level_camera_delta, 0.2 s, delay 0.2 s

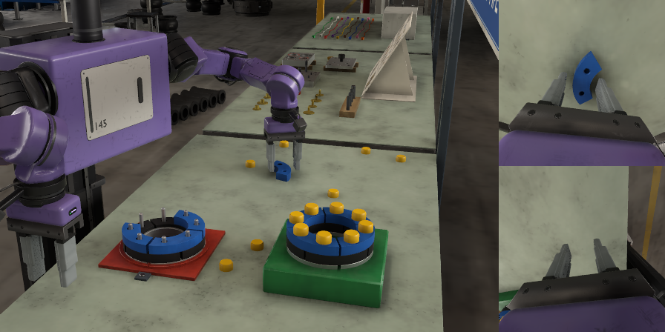R -293 480 804, 0 100 0, -95 0 32, 44. L 86 570 1477, 0 100 0, -98 0 -19, 56. Base. Camera 595, 0 36 93, 100 0 0

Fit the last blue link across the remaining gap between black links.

R500500500 L500508500500500500500 B500500500
